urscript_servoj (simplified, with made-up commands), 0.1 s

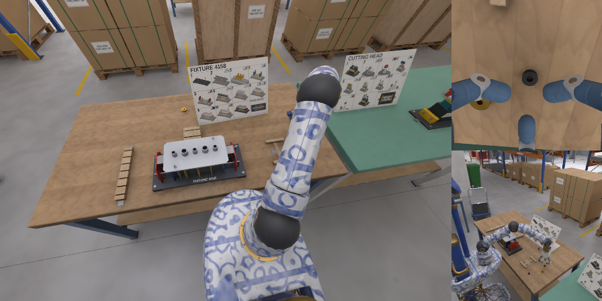R joints 29 50 -13 74 11 58 -18, 514 -341 56, -1 0 -100, 91 -42 -1, 34, tips 0 -25 132, 22 13 132, -22 13 132. Torso joints 522. Base. Camera 10 138 714, 54 -10 -83, -18 -98 0
servoj([0.5117, 0.8724, -0.2182, 1.2874, 0.1877, 1.0122, -0.3191])
rq_move(193)
set_thumb([0.000, -0.025, 0.132])
set_index([0.022, 0.013, 0.132])
set_middle([-0.022, 0.013, 0.132])
set_torso([0.522])
set_base([0.000, 0.000, 0.0000])

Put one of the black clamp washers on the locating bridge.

servoj([0.5191, 0.9122, -0.2129, 1.2823, 0.1940, 0.9671, -0.3227])
